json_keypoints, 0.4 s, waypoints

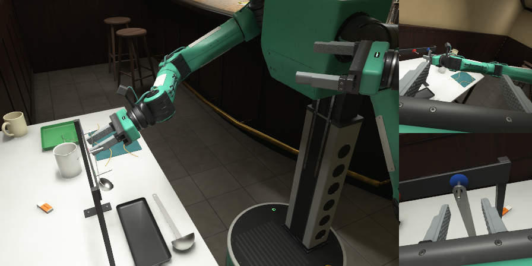R 785 4 286, 93 0 -36, -1 -100 0, 48. L 380 332 554, 55 -83 -7, -81 -55 21, 110. Camera 820 765 749, -36 -77 -52, -90 43 -1
{"right": {"points": [672.7, 5.0, 329.5, 784.8, 38.6, 286.5, 784.5, -29.7, 286.3]}, "left": {"points": [314.6, 431.7, 562.9, 327.8, 296.0, 568.4, 432.8, 367.3, 540.5]}}

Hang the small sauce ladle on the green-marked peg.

{"right": {"points": [673.0, 4.8, 329.0, 785.2, 14.8, 286.3, 785.1, -5.6, 286.1]}, "left": {"points": [314.5, 431.7, 562.9, 327.7, 295.9, 568.4, 432.8, 367.3, 540.6]}}
